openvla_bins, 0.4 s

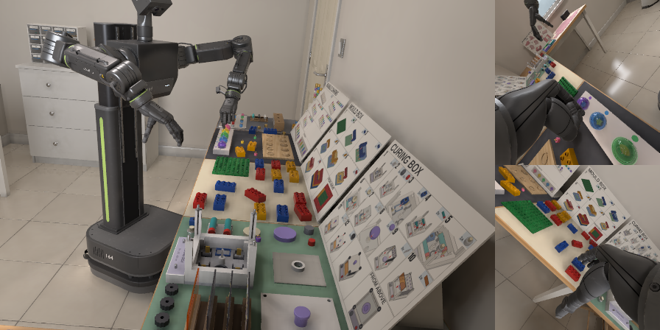R -245 -70 1083, -7 93 37, 100 5 8, 81, tips 13 -10 103, 18 89 104, 3 90 105, -11 90 102, -24 88 86. L -94 -158 1549, -7 93 36, 25 -33 91, 0, tips 18 -37 68, 15 -40 104, 5 -37 63, -9 -34 56, -18 -32 50. Base. Camera 515, 8 -93 -36

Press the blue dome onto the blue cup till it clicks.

128 128 128 128 128 128 255 128 128 128 128 128 128 128 128 128 128 128 128 128 128 128 128 130 129 128 128 128 0 128 128 128 128 128 128 128 128 128 128 128 128 128 128 128 128 128 128
